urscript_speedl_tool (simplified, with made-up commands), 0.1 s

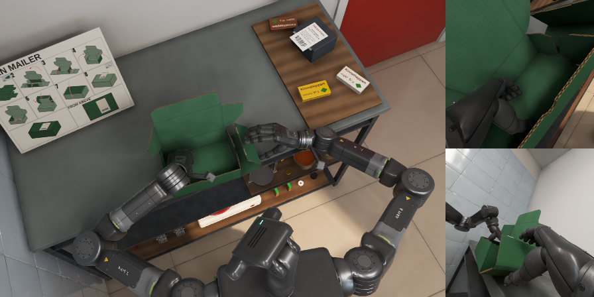R 56 1255 565, -89 42 -18, -45 -88 17, 90, tips 16 -6 124, 21 99 125, 4 99 125, -13 100 122, -27 96 106. L -164 1313 513, 0 100 -3, -4 -3 -100, 60, tips 15 -9 125, 21 -84 126, 4 -85 125, -12 -85 122, -27 -87 110. Base. Camera 2191, -4 91 41, 100 4 0

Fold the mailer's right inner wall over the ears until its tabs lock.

right: speedl(in_tool([0.028, 0.073, 0.058, 0.13, -0.01, -0.14]), a=5)
right: rq_move(14)
right: set_thumb([0.000, 0.000, 0.000])
right: set_index([0.000, 0.000, 0.000])
right: set_middle([0.000, 0.000, 0.000])
right: set_ring([0.000, 0.000, 0.000])
right: set_little([0.000, 0.000, 0.000])
left: speedl(in_tool([0.000, 0.000, 0.000, 0.00, 0.00, 0.00]), a=5)
left: rq_move(85)
left: set_thumb([0.000, 0.000, 0.000])
left: set_index([0.001, 0.005, -0.010])
left: set_middle([0.000, 0.000, 0.000])
left: set_ring([0.000, 0.000, 0.000])
left: set_little([0.000, 0.000, 0.000])
set_base([0.000, 0.000, 0.00])
